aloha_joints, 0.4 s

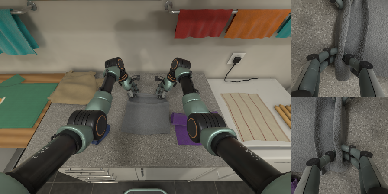R joints 48 -7 49 17 -95 7, 644 -82 171, -1 37 -93, 100 0 -1, 5, tips 0 -10 144, 12 11 146, -12 13 146. L joints 50 -9 45 16 -92 8, 651 59 171, 0 -38 -92, -100 0 -1, 6, tips 0 11 144, 12 -10 145, -12 -14 146. Torso joints 781. Base. Head 0 50. Camera 132 0 778, 64 0 -77, 0 -100 0
[0.872, -0.159, 0.788, 0.286, -1.609, 0.136, 0.05, 0.000, 0.011, 0.144, 0.012, -0.010, 0.145, -0.012, -0.014, 0.146, 0.837, -0.124, 0.860, 0.301, -1.664, 0.121, 0.04, 0.000, -0.010, 0.144, 0.012, 0.011, 0.146, -0.012, 0.013, 0.146, 0.781, 0.000, 0.000, 0.000, -0.002, 0.878]

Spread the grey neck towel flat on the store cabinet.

[0.848, -0.163, 0.831, 0.281, -1.628, 0.141, 0.00, 0.000, 0.008, 0.144, 0.012, -0.010, 0.146, -0.012, -0.010, 0.145, 0.811, -0.127, 0.903, 0.296, -1.683, 0.127, 0.00, 0.000, -0.009, 0.144, 0.012, 0.010, 0.146, -0.012, 0.011, 0.146, 0.781, 0.000, 0.000, 0.000, -0.002, 0.876]
